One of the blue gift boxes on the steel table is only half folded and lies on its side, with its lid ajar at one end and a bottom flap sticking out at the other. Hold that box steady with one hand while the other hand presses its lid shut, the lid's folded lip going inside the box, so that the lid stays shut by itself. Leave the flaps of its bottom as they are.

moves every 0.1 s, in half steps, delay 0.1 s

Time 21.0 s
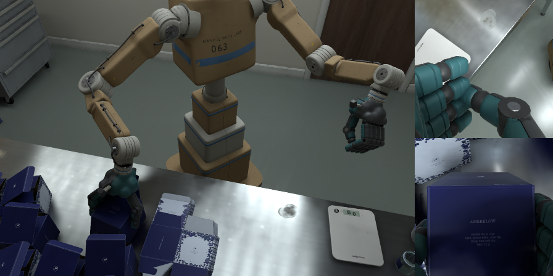C546 R421758415478591466412496547120t500421680i543567683m514567683r486567683l457567683e397692512 L631723461463585463456519588000t500481670i543470669m514470669r486470669l457471669e622694557

Lt500512505m500508488r500508488
Lt500508503m500502494r500502494l500505493
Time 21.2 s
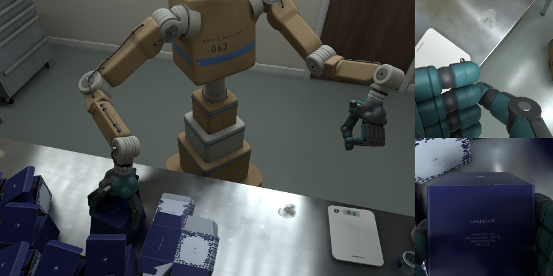C546 R421758415478591466412496547120t500421680i543567683m514567683r486567683l457567683e397692512 L631723461463585463456519588000t500496677i543487651m514487651r486487651l457487651e622694557

Rt500510502i500496501m500496501r500496501l500496501 Lt500505502i500504495m500501496r500501496
Rt500518503i500493501m500493501r500493501l500493501 Lt500503502m500501497r500501497
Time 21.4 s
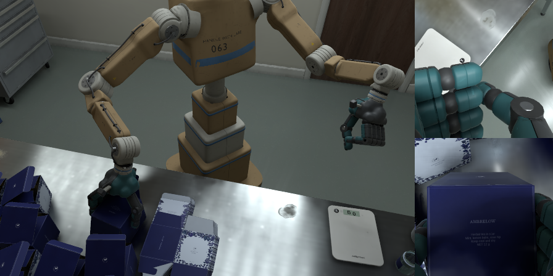C546 R421758415477591466412496547120t500421680i543567683m514567683r486567683l457567683e397692512 L631723461463585463456519588000t500499678i543488648m514488648r486488648l457488648e622694557

Rt500522503i500491501m500491501r500491501l500491501 Li500502498l500502498
Rt500522502i500491500m500491500r500491500l500491500 Lm500501499r500501499
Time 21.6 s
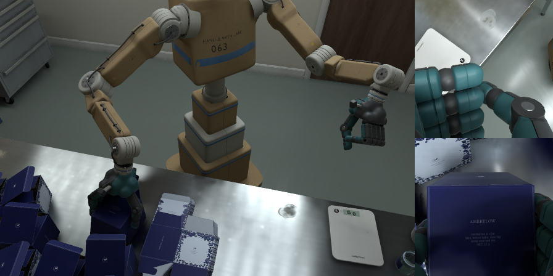C546 R421758415477591466412496547118t500423681i543567684m514567684r486567684l457567684e397692512 L631723461463585463456519588000t500501679i543489646m514489646r486489646l457489646e622694557

hold
Lt500499501
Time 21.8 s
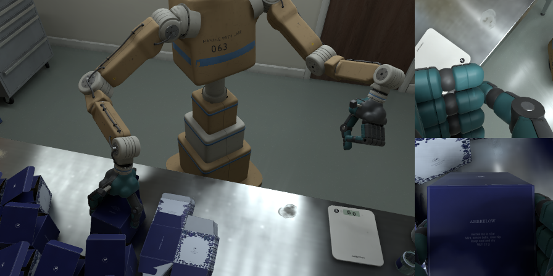C546 R421758415477591466412496547117t500423681i543567683m514567683r486567683l457567683e397692512 L631723461463585463456519588000t500502680i543490645m514490645r486490645l457490645e622694557

Ri500490501l500490501
R503484507 L498496503497502501500t500498501m500501500r500501500
R507466507 L494492501494508501500
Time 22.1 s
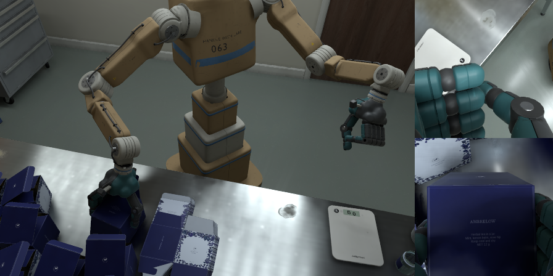C546 R421758415478591466412496547117t500424680i543567683m514567683r486567683l457567683e397692512 L631723461463585463456519588000t500501680i543490645m514490645r486490645l457490645e622694557

R518448510 L490490500493514500500t500499500
R533436513 L485488497489518498500
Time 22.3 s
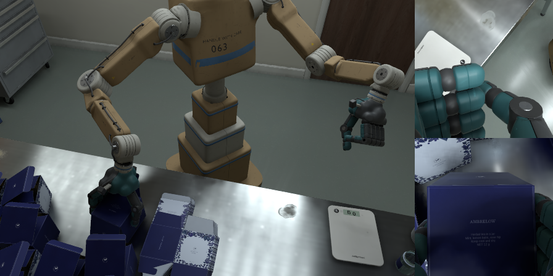C546 R421755415478591465412496547117t500424680i543567683m514567683r486567683l457567683e396689511 L630723461462585463458520588000t500500681i543490645m514490645r486490645l457490645e622694557

R549434517498494499500 L482490495487524498500
R562436518498480496500 L480492494484526499500
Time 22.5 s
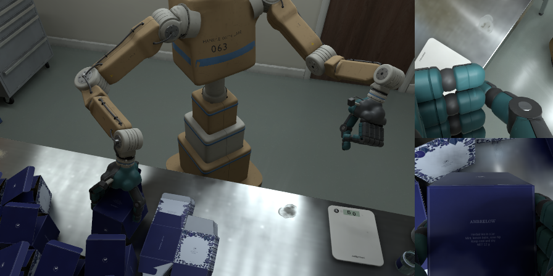C546 R425749417478591465412496546117t500424680i543567683m514567683r486567683l457567683e395686510 L628722461460584462464524590000t500500681i543491645m514491645r486491645l457491645e622694557

R570444519495466494500 L479494495484528499500
R573450521491454492500 L477494494484528499500
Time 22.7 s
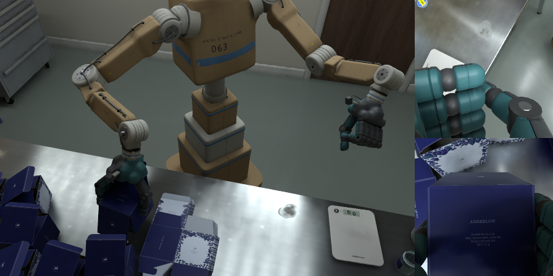C546 R432742418481591463409497540117t500424680i543567683m514567683r486567683l457567683e393681509 L626721459457582461474530592000t500500681i543491645m514491645r486491645l457491645e622693556

R579456523491448492500 L477492494482528498500
R585460521491444492500 L477492494482526498500
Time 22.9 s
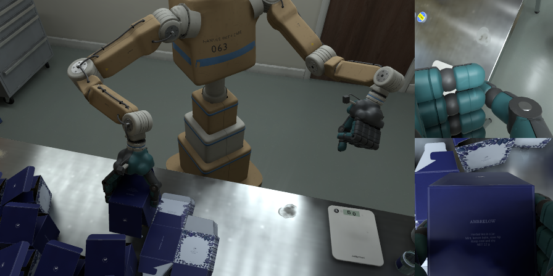C546 R440737420490590457403501525117t500424680i543567683m514567683r486567683l457567683e390674510 L624721458453580462484535592000t500500681i543491645m514491645r486491645l457491645e621693556

R590462520491444489500 L479492495482526498500
R593466520491448489500 L477490494482526498500
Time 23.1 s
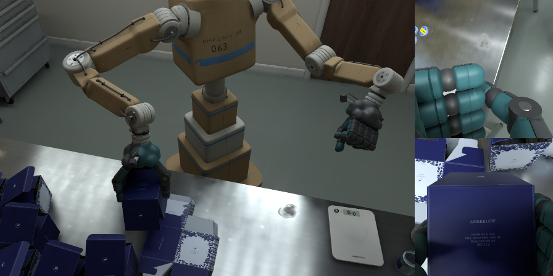C546 R450733422501589454400504504117t500424680i543567683m514567683r486567683l457567683e388668510 L621721457450577461494542591000t500500681i543491645m514491645r486491645l457491645e621693555

R594470518492450490500 L477490494482526498500
R594474518491450492500 L477488494482526498500
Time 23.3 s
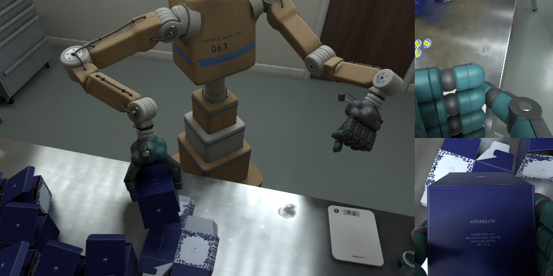C546 R460730424514587452402507484117t500424680i543567683m514567683r486567683l457567683e388665510 L619720456447575461504548588000t500500681i543491645m514491645r486491645l457491645e620693554

R596476519491452492500 L476484496482526498500
R597478521492454490500 L476482496482526498500
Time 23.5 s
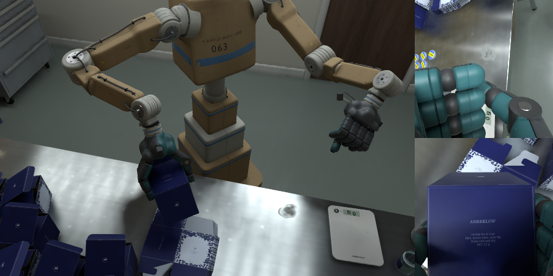C546 R471728426525585453407509466117t500424680i543567683m514567683r486567683l457567683e389668509 L616719455444573462513554583000t500500681i543491645m514491645r486491645l457491645e620692553

R597482518492454490500 L476482496481526496500
R597486518491454492500 L476482496481526496500
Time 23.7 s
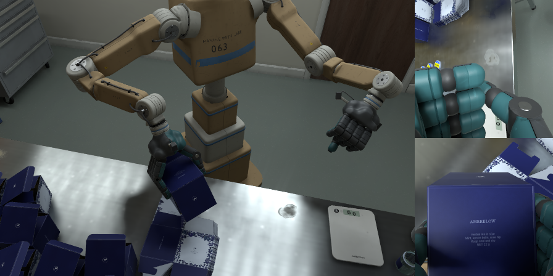C546 R482726428536583456414510449117t500424680i543567683m514567683r486567683l457567683e392676508 L613717454441571463522559578000t500500681i543491645m514491645r486491645l457491645e619691552

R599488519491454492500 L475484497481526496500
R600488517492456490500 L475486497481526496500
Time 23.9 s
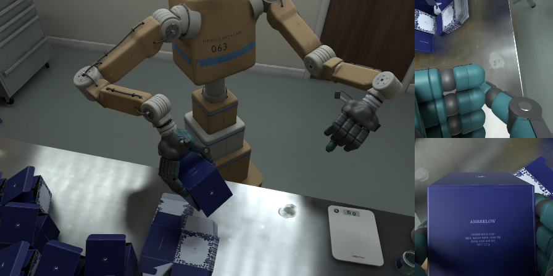C546 R492725429545580461425511435117t500424680i543567683m514567683r486567683l457567683e397685506 L610716454438570464531564570000t500500681i543491645m514491645r486491645l457491645e618690551

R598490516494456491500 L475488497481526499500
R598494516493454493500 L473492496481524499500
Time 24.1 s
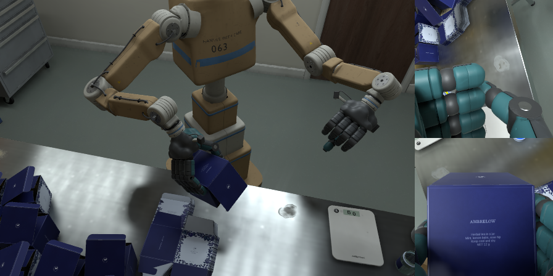C546 R503724431554577467438511422117t500424680i543567683m514567683r486567683l457567683e405695503 L608715453435568465538569562000t500500681i543491645m514491645r486491645l457491645e617689550

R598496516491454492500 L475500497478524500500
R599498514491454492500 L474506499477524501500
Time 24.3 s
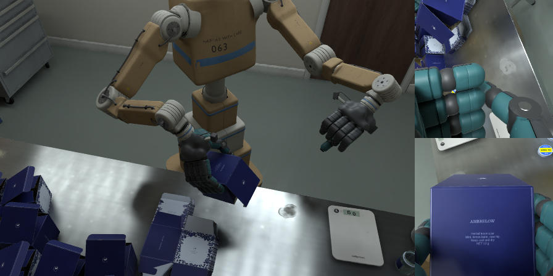C546 R514723432561575476453510412117t500424680i543567683m514567683r486567683l457567683e416703500 L605714452432566466544573553000t500500681i543491645m514491645r486491645l457491645e616688549

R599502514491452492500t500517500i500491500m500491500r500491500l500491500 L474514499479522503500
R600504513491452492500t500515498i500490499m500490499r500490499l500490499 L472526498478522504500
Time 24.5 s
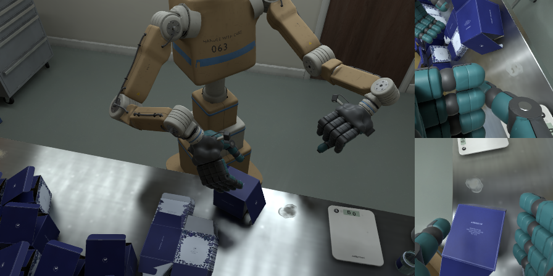C546 R525723434567572485470508405094t500439682i543559684m514559684r486559684l457559684e427709498 L602715451429562467548577542000t500500681i543491645m514491645r486491645l457491645e616688548

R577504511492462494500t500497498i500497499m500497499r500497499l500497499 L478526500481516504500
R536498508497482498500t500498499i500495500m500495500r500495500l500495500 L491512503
